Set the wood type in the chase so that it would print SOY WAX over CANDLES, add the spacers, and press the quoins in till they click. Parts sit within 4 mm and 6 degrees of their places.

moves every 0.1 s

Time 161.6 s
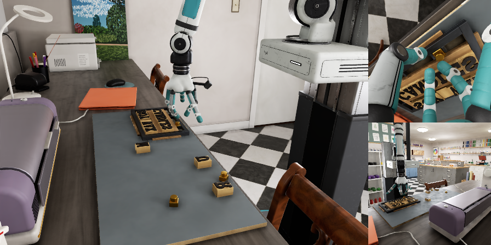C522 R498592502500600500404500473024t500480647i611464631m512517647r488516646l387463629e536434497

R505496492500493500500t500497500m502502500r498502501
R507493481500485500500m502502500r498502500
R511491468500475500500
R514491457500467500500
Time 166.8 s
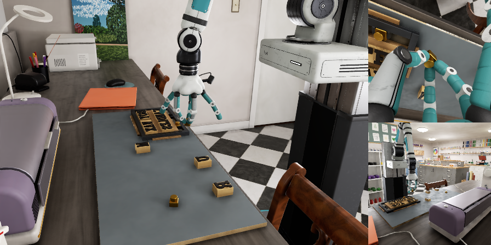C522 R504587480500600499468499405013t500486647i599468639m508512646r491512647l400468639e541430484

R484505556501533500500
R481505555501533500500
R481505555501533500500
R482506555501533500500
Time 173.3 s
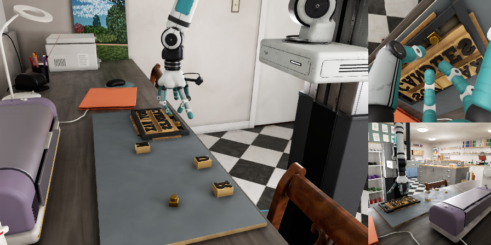C522 R491588499500600500403500477030t500477647i612464630m513518647r486519647l391465633e536434496

R503495444499504500500
R503497444499503500500
R503498443499503500500
R503499443499504500500
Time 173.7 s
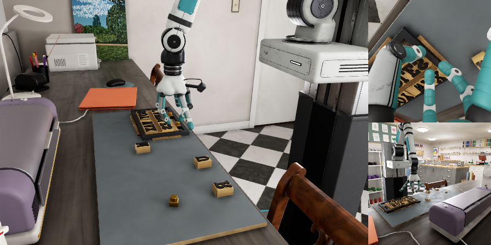C522 R493587474500600500401500483030t500477647i612464630m513518647r486519647l391465633e537433482

R502500444499504500500
R502501444499504500500
R503502444499504500500
R503502443499504500500
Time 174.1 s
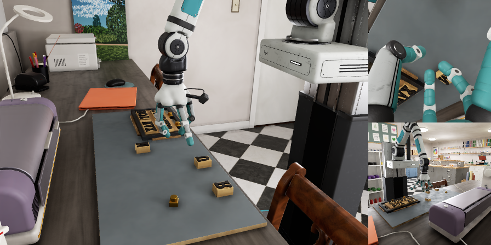C522 R493588449500600501401500489030t500477647i612464630m513518647r486519647l391465633e538435468

R503503444499504500500
R502503444499503500500
R502504444499503500500
R503504444499504500500
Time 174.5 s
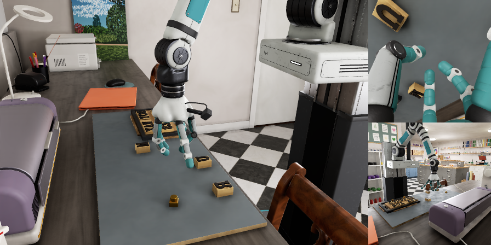C522 R494590424500600501400500494030t500477647i612464630m513518647r486519647l391465633e540440454

R503505445499504500500
R503505445499504500500
R503505445499504500500
R502505450499503500500
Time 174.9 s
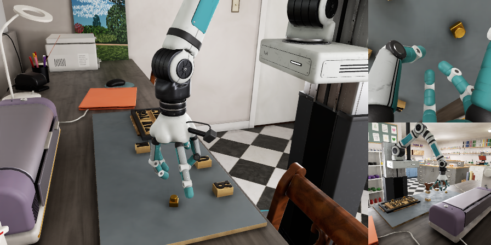C522 R495592400500600501400500501030t500477647i612464630m513518647r486519647l391465633e541447442

R502504457499502500500
R502502470499502500500
R501501481
R501500491
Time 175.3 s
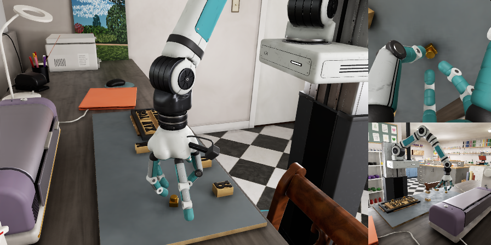C522 R495594388500600500400500503030t500477647i612464630m513518647r486519647l391465633e542453435

hold
hold
hold
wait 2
R500499502
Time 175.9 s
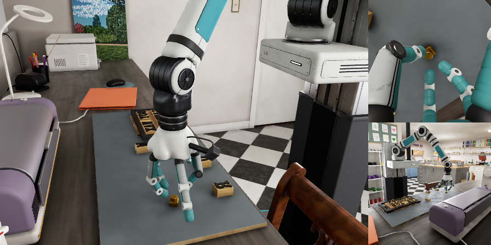C522 R495594387500600500400500503030t500477647i612464630m513518647r486519647l391465633e542453434

hold
hold
R501499502
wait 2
R501506501500503501500
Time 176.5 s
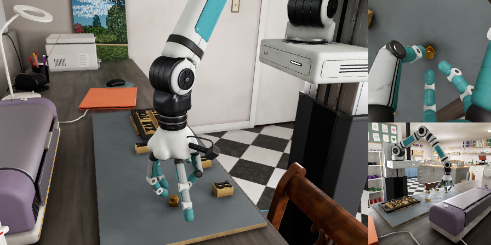C522 R495594388500600500400500503030t500477647i612464630m513518647r486519647l391465633e542453435

R501513501500505501500
R502513501
R501508501500501500500t500502500m498498500r502498500
R501504501t500505500m496495500r504495500
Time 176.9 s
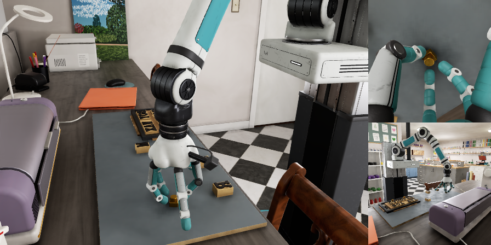C522 R495599388500600500400500507030t500477647i612464630m513518647r486519647l391465633e541456433

R501502501t500509500r506492500
Rt500505500m496495499r504495499
Rt500505500m496495499r504494499
Rt500502499m498497499r502497498
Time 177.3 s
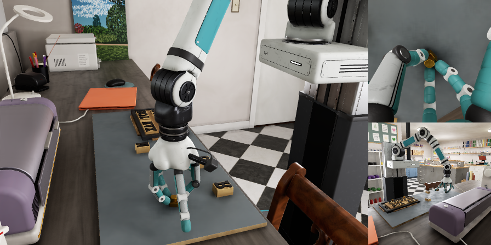C522 R495600388500600500400500507017t500483647i612464630m509513647r490514648l391465633e541457433

Rt500505497i496501503m499497498r503496497l499499499
R501498501i494502505l501500500
R501494501i494502505r501496499l501500501
R501488501t500503499i495501504m498497499r501497499l501500501
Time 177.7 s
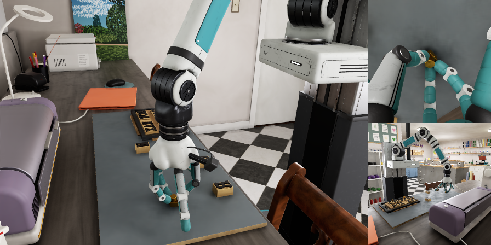C522 R495599388500600500400500507014t500485646i608465633m509512646r492512646l394466635e541456433

R500481501i495501504
R500478503i495501503
R499483511500502500500
R497490521500505500500
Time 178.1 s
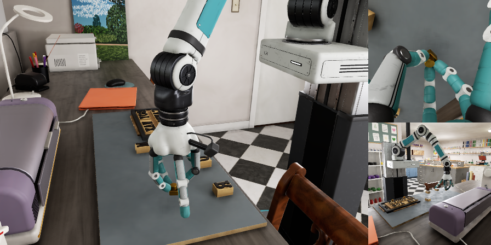C522 R495591389499600500400499508013t500485647i602467638m508512647r492512646l393465635e543451436

R494493534500508500500t500504498i499501501m498497498r503497498l501500500
R491492544500510500500
R490492552500511500500i499501501l501500500
R489492556500512500500t500503498i499500501r502498498l504502503
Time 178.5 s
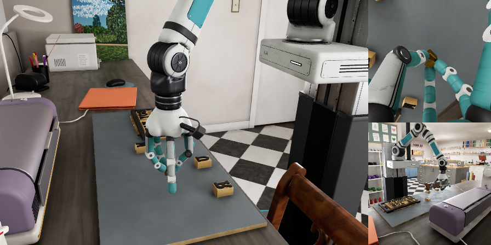C522 R491589407500600500402500522013t500485646i601467638m509512647r492512646l395465635e541445445

R489493557500513500500
R489495557500513500500
R489496557501513500500
R489496558501513500500
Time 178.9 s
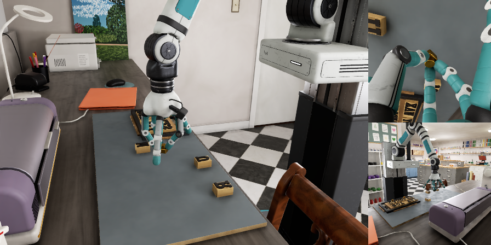C522 R486587431500600500409500541013t500485646i601467639m509512647r492512646l399467638e538440458

R489497558500513500500t500503499i501500499m497498498r503498499
R489498557500513500500
R489499557501513500500
R489500557501513500500
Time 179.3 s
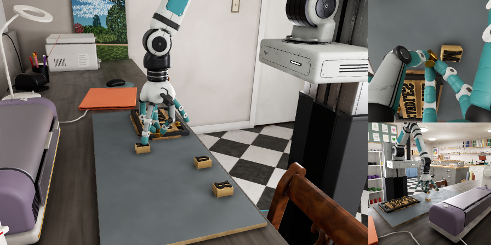C522 R481586456500600499418500558013t500485646i601467638m508512647r492512646l399467639e535438471

R489501558501512500500
R489501558501512500500i499500501m497497498r503497498l501500500
R489501557500513500500
R489502557500513500500
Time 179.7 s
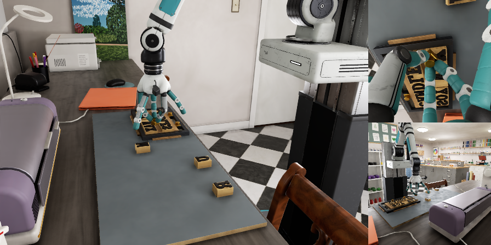C522 R476587481500600499431501572013t500485646i601467638m508512647r492512646l400468639e532439484

R489503557501513501500
R489503557501513501500
R490503557501513500500
R489504557501513500500
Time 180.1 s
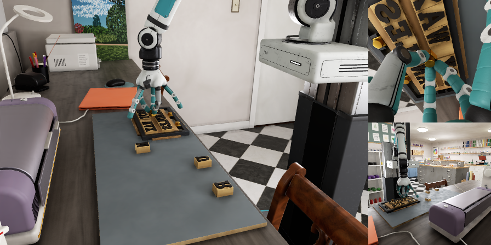C522 R472589506500600500447500584013t500485646i600467639m508512647r492512646l400468639e529442498

R489504557500512500500
R489504556500512500500
R490503551501512500500
R492503543501510500500
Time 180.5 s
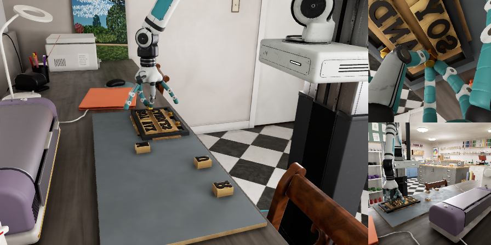C522 R467591529501600499463501593013t500485646i600467639m508512647r492512646l400468639e527449510

R494502531501507501500
R497501520501505501500
R499499510
hold
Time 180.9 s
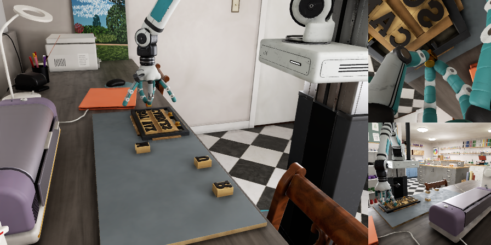C522 R465592540500600500470500596013t500485646i600467639m508512647r492512646l400468639e527452515

Rt500502499i501500499l499500500
hold
hold
hold
R501499499
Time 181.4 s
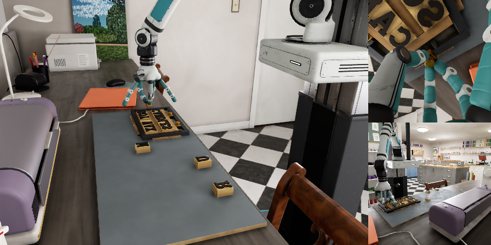C522 R465592539500600500470500595013t500485646i601467638m508512647r492512646l399467639e527452515

R501499498
hold
hold
hold
R501504499501503500500
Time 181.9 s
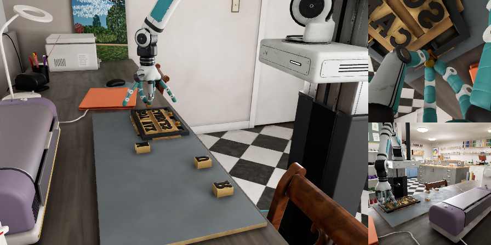C522 R465592539500600500470500595013t500485646i601467638m508512647r492512646l399467639e527451515

R500509499503506501500
R500508499
R501503499501501500500
R502500498
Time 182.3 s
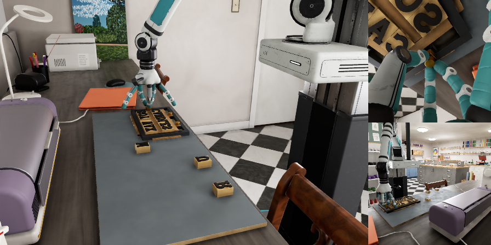C522 R464595539499600503475497597013t500485647i601467638m508512646r493512646l399467639e525453514

R502499496
R502499496
R502499496
R502500498
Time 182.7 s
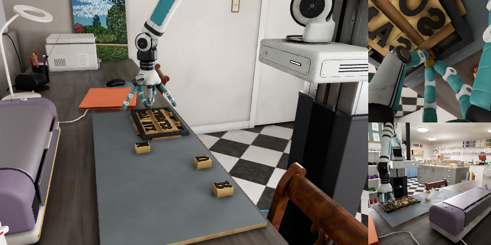C522 R465595537500600503475497597013t500485647i601467638m508512646r493512646l399467639e525453514

R501502500
R501504501
R501504500t500502499m498498499r502498499
R501502500t500501500m499499500r501499500
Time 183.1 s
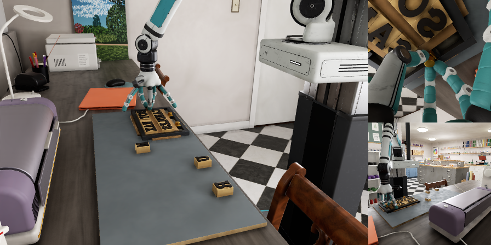C522 R465597537500600503475497597013t500485647i601467638m508512646r492512646l399467639e525454514

Rt500499500m501500500r500501500
R501500500m501501500
Rt500498500r499501500
Rm501501500r499501500
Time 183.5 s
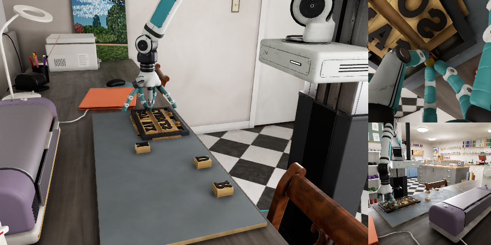C522 R465597537500600503475497597015t500485646i601467638m509513647r492513647l399467639e525454514

Rt500496501m502503500r498503500
Rt500494501r498503500
hold
Rt500494501
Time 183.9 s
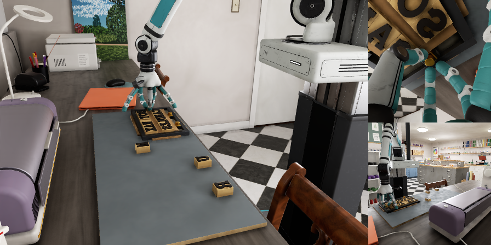C522 R465597537500600503475497597021t500482646i601467638m511515647r490515647l399467639e525454514

hold
Rt500496501
hold
hold
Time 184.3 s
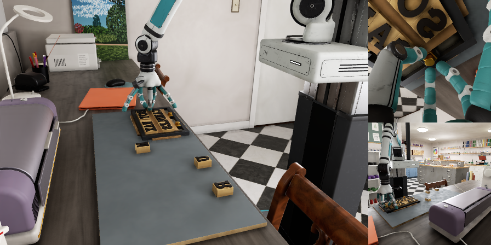C522 R465597537500600503475497597023t500479646i601467638m511516647r490516647l399467639e525454514

R501495500498500500500
R500491501497500500500
R498491509498501500500t500499501
R497495517t500502500i505498496r499500500l495498496
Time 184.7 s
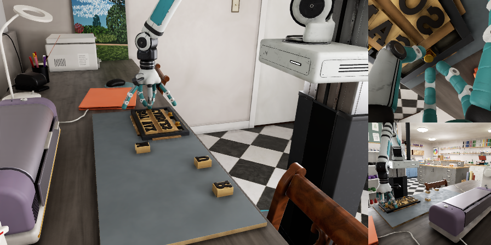C522 R465595539500600500476500597025t500477647i601467638m511516647r490516647l399467639e526453515

R498501513t500503500i508497494m501500500l492497494
R499505504i508497494l491497493
R500506500i506498495r499500500l493498494
R500508501i504499497
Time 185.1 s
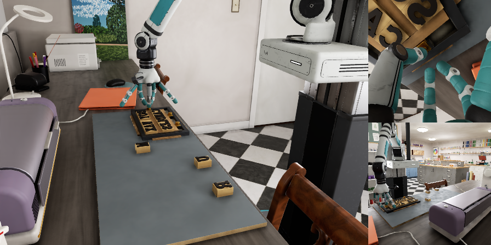C522 R464595542500600500476500597023t500480646i609464632m512516647r489516647l390464632e525455517

R500510501
R500510501
hold
R500508502
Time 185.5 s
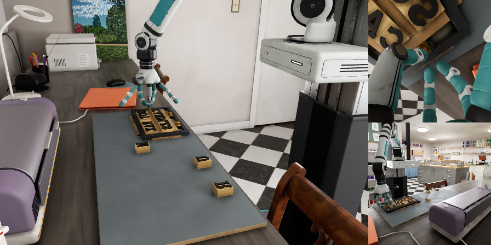C522 R464596541500600499476501597022t500482645i612464630m512516647r488516647l389464630e525456517

R500504502t500497502
R500499502
R500492502
R501486501
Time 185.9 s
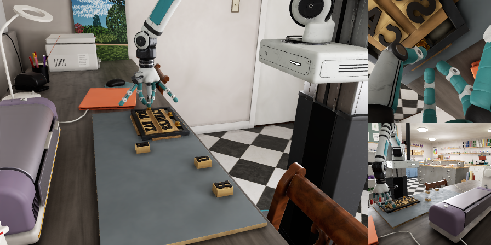C522 R464594542500600500476500597024t500479647i612464630m512516647r488516647l388464630e525455517

R502488500
Rt500501500i501500499l499499499
hold
hold
R501492499t500497500i502499498m502503500r498503500
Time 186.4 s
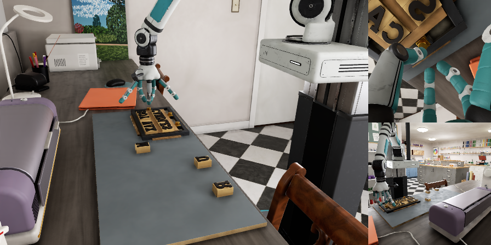C522 R464592542500600500476500597024t500480647i611464631m512516647r488516647l388463629e527453517

R501485499t500494500m504506500r496505500
R503477499t500491500i502499498m506508500r494508500
R506472498t500489500m507509500r493509500
R510466497t500488500m507510500r493510500
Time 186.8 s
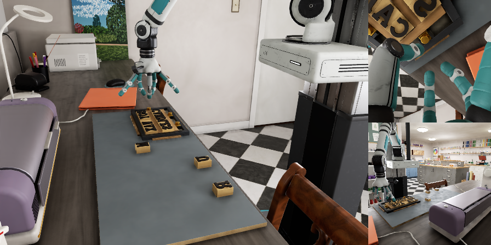C522 R465583542500600500476500597041t500471647i613463629m517523647r483523647l387463629e530446515

R515463495t500488499m507510500r493510500
R518461494t500489499m507510500r493510500
R521463493
R520469493r497504500
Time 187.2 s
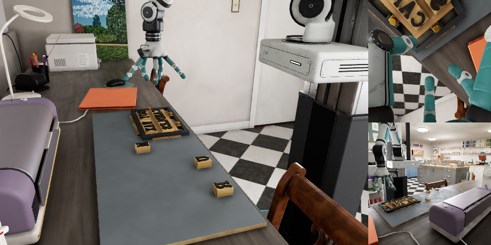C522 R472567539499600500476500597067t500458646i613463629m524533647r476533647l387463629e541434511

R518476494
R513484496
R509490497
R505495498
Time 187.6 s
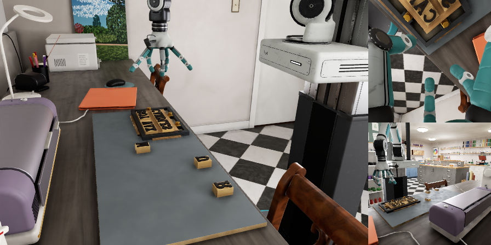C522 R478560537500600500476500597071t500457646i613463629m526535647r475535647l387463629e547428508

hold
hold
hold
hold
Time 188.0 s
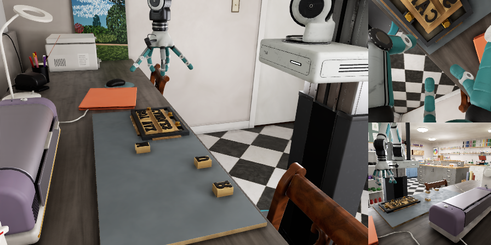C522 R478559537500600500476500597071t500457646i613463629m526535647r475535647l387463629e548428508

hold
hold
hold
hold
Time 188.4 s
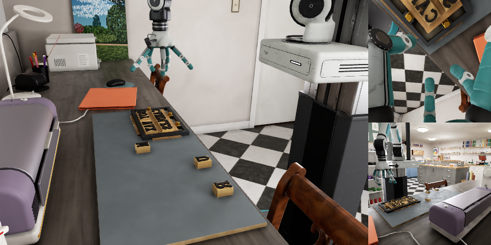C522 R478559537500600500476500597071t500457646i613463629m526535647r475535647l387463629e548428508

done
